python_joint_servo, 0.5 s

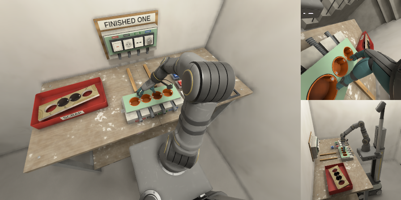R joints 38 12 24 118 38 59 -128, 413 8 96, 15 -2 -99, 4 100 -1, 80, tips 13 -7 104, 20 85 106, 6 87 105. Torso joints 531. Base. Camera 7 134 642, 54 -20 -82, -34 -94 0
arm.servo_j([0.670, 0.210, 0.420, 2.051, 0.671, 1.025, -2.228])
arm.gripper.move(0.080)
arm.move_thumb(0.013, -0.007, 0.104)
arm.move_index(0.020, 0.085, 0.106)
arm.move_middle(0.006, 0.087, 0.105)
torso.move(0.531)
base.move(0.000, 0.000, 0.000)

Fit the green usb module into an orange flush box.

arm.servo_j([0.725, 0.386, 0.275, 1.798, 0.708, 0.928, -1.907])
arm.gripper.move(0.081)
arm.move_thumb(0.013, -0.009, 0.104)
arm.move_index(0.020, 0.087, 0.105)
arm.move_middle(0.006, 0.088, 0.105)
